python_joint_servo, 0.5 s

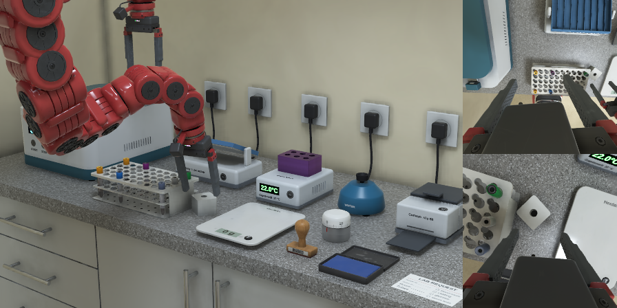R joints 15 7 -27 26 -50 -35 -35, 595 -142 986, 25 5 -97, 20 -98 0, 72. L joints 17 33 -13 4 5 -38 18, 716 146 1225, 0 0 -100, 14 -99 0, 80. Torso joints 871. Camera -715 -1274 1570, 75 60 -28, 62 -79 -2
right.servo_j([0.265, 0.114, -0.477, 0.451, -0.874, -0.610, -0.618])
right.gripper.move(0.072)
left.servo_j([0.297, 0.584, -0.221, 0.062, 0.088, -0.661, 0.310])
left.gripper.move(0.080)
torso.move(0.871)

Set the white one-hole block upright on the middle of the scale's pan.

right.servo_j([0.420, 0.135, -0.501, 0.404, -0.784, -0.620, -0.977])
left.servo_j([0.299, 0.586, -0.222, 0.061, 0.090, -0.660, 0.311])
